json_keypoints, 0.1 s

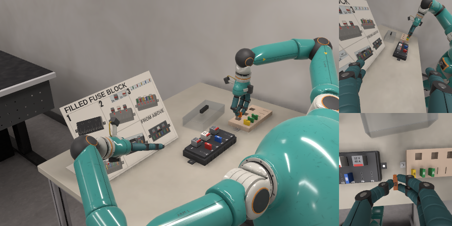R 436 -243 111, 9 -5 -99, 7 -100 5, 3, tips 0 -11 145, 12 10 146, -12 9 146. L 440 270 195, 18 -88 -44, -94 -29 19, 126, tips 0 75 145, 12 -74 147, -12 -74 147. Base. Camera -332 859 814, 64 -60 -47, -70 -72 -4
{"right": {"points": [425.1, -237.0, 230.1, 435.1, -231.2, 110.1, 436.6, -254.2, 111.4], "thumb": [0.0, -10.5, 144.5], "index": [11.5, 10.1, 145.8], "middle": [-11.5, 9.3, 146.3]}, "left": {"points": [418.5, 375.0, 247.9, 371.3, 248.6, 209.0, 508.4, 290.4, 180.8], "thumb": [0.0, 75.1, 145.4], "index": [11.5, -74.1, 146.5], "middle": [-11.5, -74.1, 146.5]}, "base": [0.0, 0.0, 0.000]}

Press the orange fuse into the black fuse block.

{"right": {"points": [422.7, -189.0, 222.2, 432.1, -185.6, 102.2, 433.5, -205.5, 103.4], "thumb": [0.0, 8.6, 134.5], "index": [11.5, -4.6, 139.4], "middle": [-11.5, -6.8, 139.0]}, "left": {"points": [418.3, 375.1, 248.0, 371.2, 248.6, 209.2, 508.3, 290.5, 181.0]}, "base": [0.0, -0.2, 0.000]}
